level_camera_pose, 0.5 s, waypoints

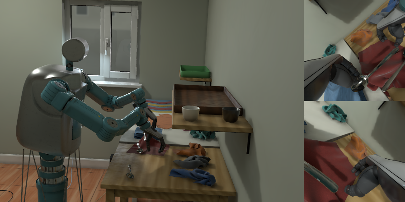R 39 685 1961, -4 100 1, 100 4 -6, 43, tips 15 18 124, 21 76 125, 4 76 125. L -1 632 2154, -17 98 -5, -98 -17 6, 0, tips 15 -41 124, 22 -53 125, 5 -53 125. Base. Camera 710, 1 21 98, 100 -4 0
R510671740496600501600504494043t500500500i500500500m500500500 L500658789483598495402483506000t500500500i500500500m500500500 B500500500

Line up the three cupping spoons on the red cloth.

R510673740496600501600504494044t500499500 Lt502485495i498510495m500506497
